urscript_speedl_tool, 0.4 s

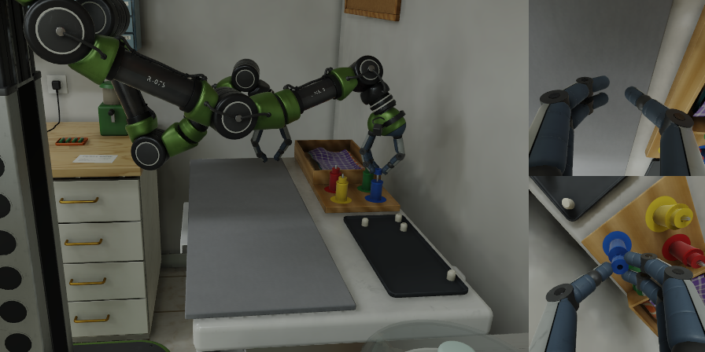R 298 408 1221, -3 100 2, -92 -4 40, 10, tips 0 -13 145, 12 17 147, -12 12 146. L 26 433 1380, 0 100 0, 99 0 13, 19, tips 0 18 145, 12 -17 146, -12 -17 146. Base. Camera 513, 1 34 94, 100 -2 0

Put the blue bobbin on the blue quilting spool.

speedl(in_tool([0.000, 0.000, 0.037, 0.00, 0.00, 0.00]), a=5) # right
rq_move(255) # right
set_thumb([0.000, 0.000, 0.000]) # right
set_index([0.000, 0.000, 0.000]) # right
set_middle([0.000, 0.000, 0.000]) # right
speedl(in_tool([0.000, 0.000, 0.000, 0.00, 0.00, 0.00]), a=5) # left
rq_move(216) # left
set_thumb([0.000, 0.000, 0.000]) # left
set_index([0.000, 0.000, 0.000]) # left
set_middle([0.000, 0.000, 0.000]) # left
set_base([0.000, 0.000, 0.000])
